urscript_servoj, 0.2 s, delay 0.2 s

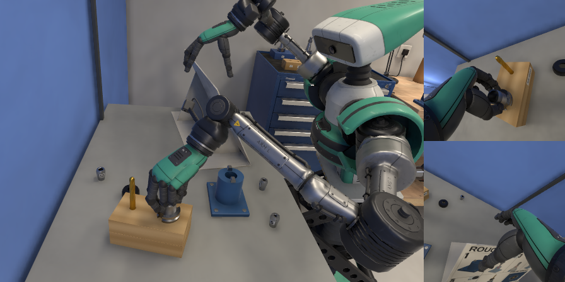R joints 134 15 -81 89 -96 97 -107, 494 52 1151, 0 0 -100, 100 0 0, 96, tips 15 -12 123, 21 106 124, 4 106 125, -13 107 122, -28 104 102. L joints 83 75 -57 114 55 -95 71, 527 383 961, 0 0 -100, -77 -64 0, 25, tips 15 -23 124, 24 -63 126, 6 -63 125, -10 -40 65, -21 -39 59. Torso joints 176. Base. Camera 438 857 1392, 2 -87 -50, -99 -9 11
servoj([2.3310, 0.2545, -1.4167, 1.5479, -1.6692, 1.6974, -1.8619]) # right
rq_move(0) # right
set_thumb([0.015, -0.012, 0.123]) # right
set_index([0.021, 0.106, 0.124]) # right
set_middle([0.004, 0.106, 0.125]) # right
set_ring([-0.013, 0.107, 0.122]) # right
set_little([-0.028, 0.104, 0.102]) # right
servoj([1.4460, 1.3124, -0.9907, 1.9902, 0.9665, -1.6566, 1.2341]) # left
rq_move(189) # left
set_thumb([0.015, -0.023, 0.124]) # left
set_index([0.024, -0.063, 0.126]) # left
set_middle([0.006, -0.063, 0.125]) # left
set_ring([-0.010, -0.040, 0.065]) # left
set_little([-0.021, -0.039, 0.059]) # left
set_torso([0.176])
set_base([0.000, 0.000, 0.0000])

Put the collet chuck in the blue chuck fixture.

servoj([2.3313, 0.2562, -1.4162, 1.5502, -1.6688, 1.6977, -1.8611]) # right
servoj([1.4556, 1.3077, -0.9830, 1.9875, 0.9717, -1.6708, 1.2273]) # left
rq_move(233) # left
set_thumb([0.017, -0.044, 0.119]) # left
set_index([0.022, -0.051, 0.122]) # left
set_middle([0.006, -0.051, 0.121]) # left
set_ring([-0.010, -0.040, 0.061]) # left
set_little([-0.020, -0.039, 0.056]) # left
